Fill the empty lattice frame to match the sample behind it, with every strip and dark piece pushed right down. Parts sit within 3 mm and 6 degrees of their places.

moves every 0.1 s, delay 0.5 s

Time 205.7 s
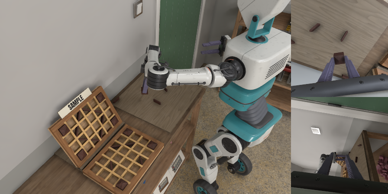C543 R592718598403500475500600501045e726728587 L500745527483599501504502400038e517664453

L481500449499489500500
L480500449499488500500e521518478
L479500449498488501500e519517482
L479500450498488501500e517513485
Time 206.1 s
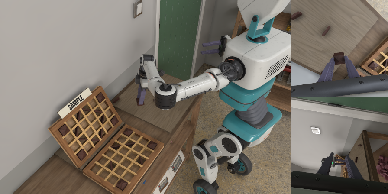C543 R592718598403500475500600501045e726728587 L494746504485599497522501402038e525672434

L478500450499488501500e515511488
L476500451499489501500e512509491
L475500452499489501500e507504495
L474499452498488501500e504501497
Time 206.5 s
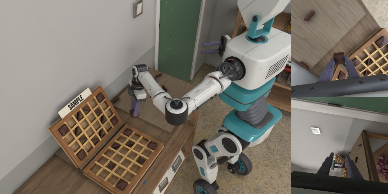C543 R592718598403500475500600501045e726728587 L486746481486599494539500408038e535680421

L474499453498488501500
L472500453499489501500
L471500454499489502500e493497505
L470500454498489502500e491496508
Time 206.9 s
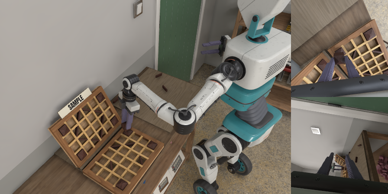C543 R592718597403500475500600501045e726728587 L477746459487599491554500416038e542685415

L469500455498489502500
L469503457498489502500
L472508463498491502500
L476511469498493502500
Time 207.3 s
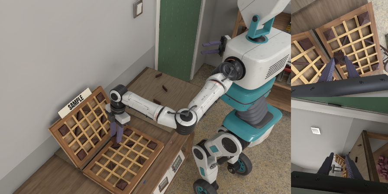C543 R592718598403500475500600500045e726728587 L466746438489599488568499427038e542685415

L483512480499495502500
L490511491499497502500
L495507498
hold
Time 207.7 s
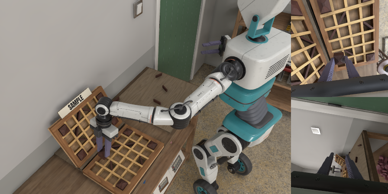C543 R592718598403500475500600501045e726728587 L454747418490598485580499440038e535681421

hold
hold
L500500500
hold
